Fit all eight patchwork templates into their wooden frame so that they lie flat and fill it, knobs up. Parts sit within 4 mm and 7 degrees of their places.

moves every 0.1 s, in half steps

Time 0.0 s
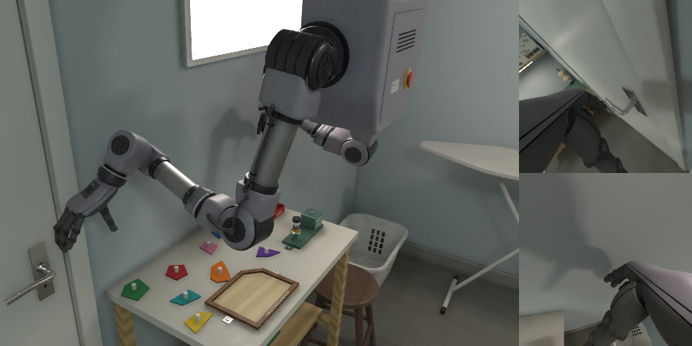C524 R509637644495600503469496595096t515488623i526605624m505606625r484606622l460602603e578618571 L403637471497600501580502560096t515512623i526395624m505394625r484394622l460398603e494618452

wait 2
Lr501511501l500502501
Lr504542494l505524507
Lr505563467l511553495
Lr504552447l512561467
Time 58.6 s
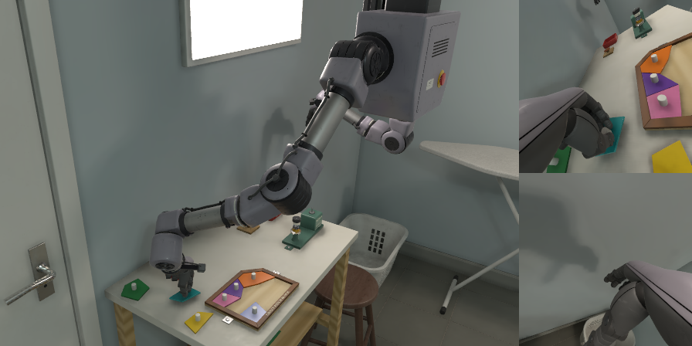C524 R561647704495600503476496597096t515488623i526605624m505606625r484606622l460602603e625629625 L453696497500600500494500400006t515462623i521442624m505440624r488459557l472461552e516604468

L502462498i500504499m500504499l500499499
L500472500r500499499
L500486502t500494498
Li500503500
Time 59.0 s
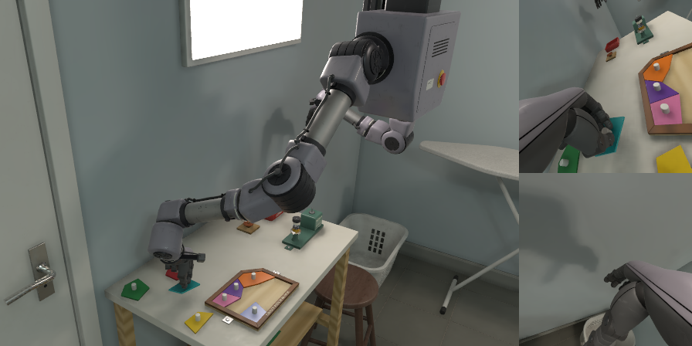C524 R561647704495600503476496597096t515488623i526605624m505606625r484606622l460602603e625629626 L453690497500600500494500400005t515462623i521443624m505441624r488457556l472460551e516600462

L502500500
Li500504499m500504498
L500500500500496500500
L500500500500474500500
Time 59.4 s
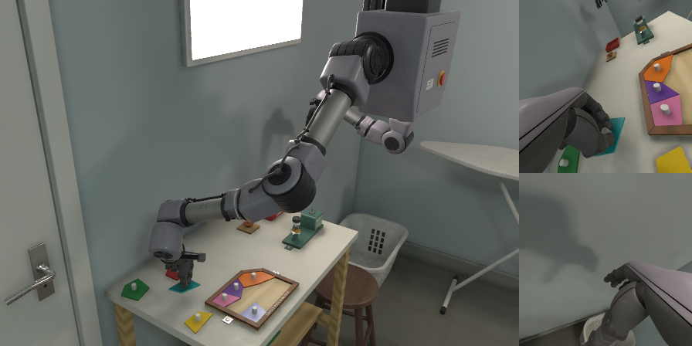C524 R561647704495600503476496597096t515488623i526605624m505606625r484606622l460602603e625629625 L453690497500600500495500400005t515462623i521444625m505441624r488457556l472460551e516600462

L500500498500450500500
L500500498498436500500
L500502500498426500500
L500500500500424502500t501493498m500504499
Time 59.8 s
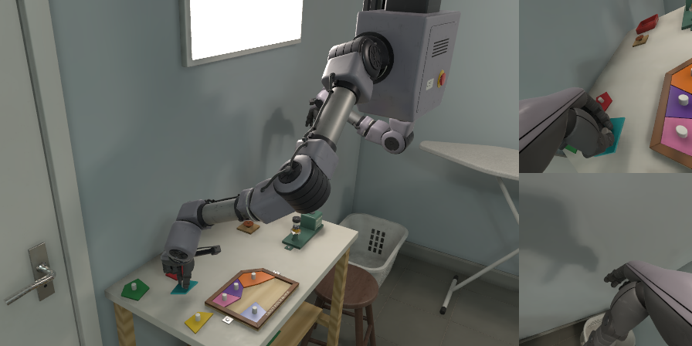C524 R561647704495600503476496597096t515488623i526605624m505606625r484606622l460602603e625629625 L453690496501600499540499408005t515462623i521444624m505441624r488457556l472460551e524596454

L502500500502430502500
L500500502502436502500
L500500504500436502500
L500498504500434502500
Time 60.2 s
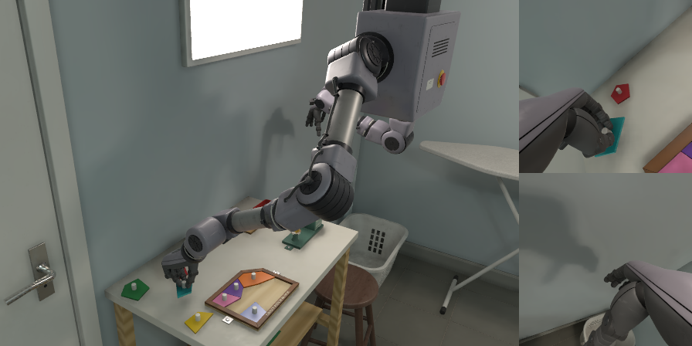C524 R561647704495600503476496597096t515488623i526605624m505606625r484606622l460602603e625629625 L453690496501600500580499440005t515462623i521444625m505441625r488457556l472460551e535600452

L500500502500432502500
L500502500498426502500
L500502500498412502500
L498500502498402502500
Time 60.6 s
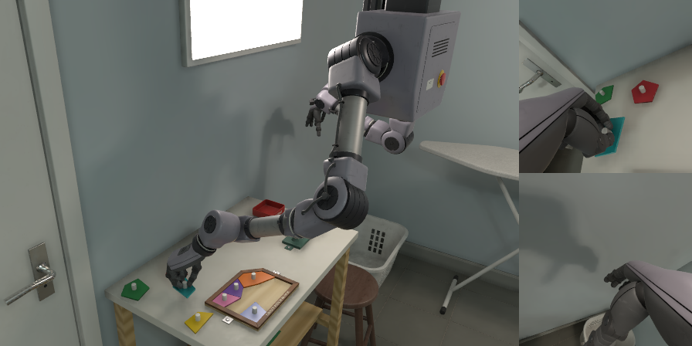C524 R561647704495600503476496597096t515488623i526605624m505606625r484606622l460602603e625629625 L453690496501600501600499493005t515462623i521444625m505441625r488457556l472460551e544610460

L498500502498398502500
L498500500498400502500
L500500500498410500500
L502500500498424498500
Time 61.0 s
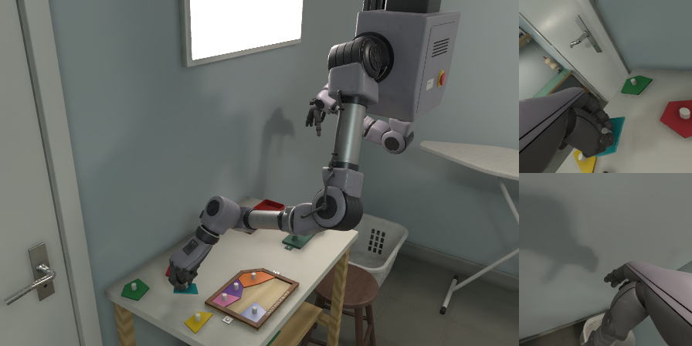C524 R561647704495600503476496597096t515488623i526605624m505606625r484606622l460602603e625629625 L453690496499600501579500561005t515462623i521444625m505441625r488457556l472460551e545621476

L504498500498452498500
L514496496496470498500
L534498493496472496500
L554500491496468494500
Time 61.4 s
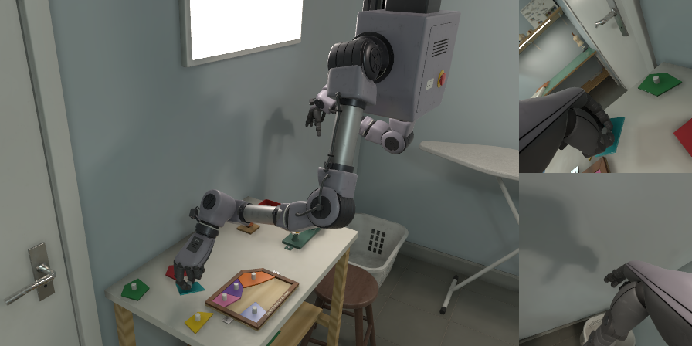C524 R561647704495600503476496597096t515488623i526605624m505606625r484606622l460602603e625629625 L457689496501600499557500582005t515462623i521444625m505441625r488457556l472460551e544624482

L574500485496466494500
L588500481496464494500
L594502480498464492500
L590502482498466492500
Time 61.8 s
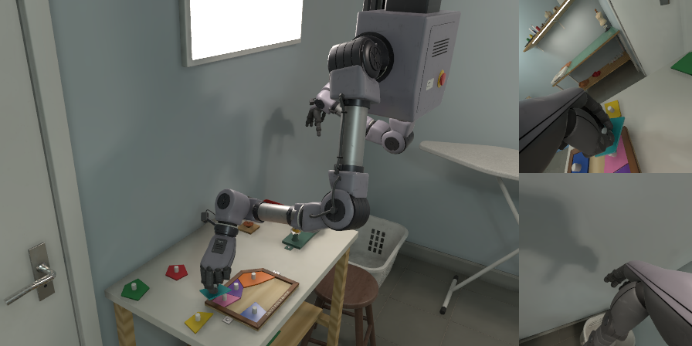C524 R561647704495600503476496597096t515488623i526605624m505606625r484606622l460602603e625629625 L475689492505600498533500594005t515462623i521444625m505441625r488457556l472460551e553624480

L578502483498464492500
L560508487498466492500
L534518493500472492500
L516524496500478494500
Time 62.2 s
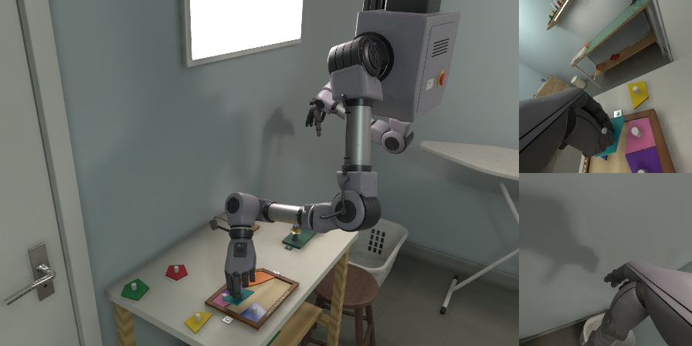C524 R561647704495600503476496597096t515488623i526605624m505606625r484606622l460602603e625629626 L489691489511599499509500600005t515462623i521444625m505441625r488457556l472460551e557623479

L504520498500490496500
L500512500500498496500
L500506500
Lm500505498
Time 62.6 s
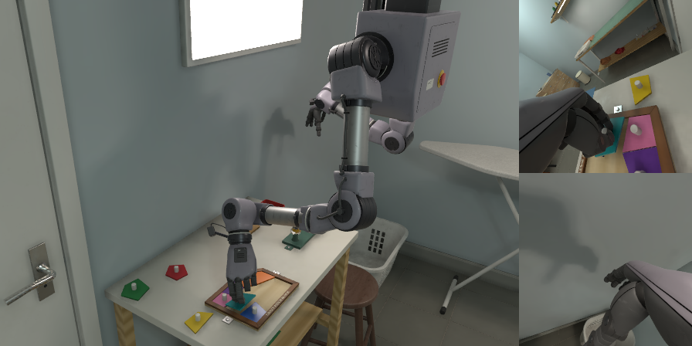C524 R561647704495600503476496597096t515488623i526605624m505606625r484606622l460602603e625629625 L490694489513599500504500600005t515462623i521444625m505441625r488457556l472460551e556624481

hold
hold
L500500500498502500500
L500502502498504500500
